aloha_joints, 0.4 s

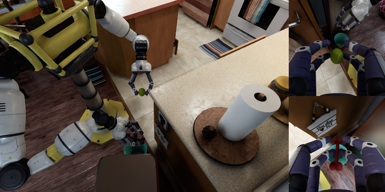R joints 42 44 -75 123 21 -69 147, 631 -165 581, 55 23 -81, 38 -93 -1, 41, tips 29 -34 234, 29 33 234, -29 19 235, -29 -18 234. L joints 14 38 -29 137 -127 76 -94, 519 114 739, 32 -63 -71, -88 -48 3, 50, tips 29 38 234, 29 -38 235, -29 -38 235, -29 38 234. Torso joints 538. Camera 946 -483 1667, -34 49 -80, 87 49 -6
[0.245, 0.659, -0.507, 2.391, -2.215, 1.328, -1.648, 0.25, 0.029, 0.038, 0.234, 0.029, -0.038, 0.235, -0.029, -0.038, 0.235, -0.029, 0.038, 0.234, 0.733, 0.774, -1.312, 2.143, 0.375, -1.197, 2.570, 0.20, 0.029, -0.034, 0.234, 0.029, 0.033, 0.234, -0.029, 0.019, 0.235, -0.029, -0.018, 0.234, 0.538]

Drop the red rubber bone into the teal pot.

[0.183, 0.573, -0.628, 2.335, -2.376, 1.253, -1.684, 0.25, 0.029, 0.038, 0.234, 0.029, -0.038, 0.234, -0.029, -0.031, 0.233, -0.029, 0.032, 0.232, 0.641, 0.700, -1.348, 2.004, 0.266, -1.190, 2.656, 0.21, 0.029, -0.034, 0.234, 0.029, 0.034, 0.235, -0.029, 0.011, 0.232, -0.029, -0.010, 0.232, 0.538]
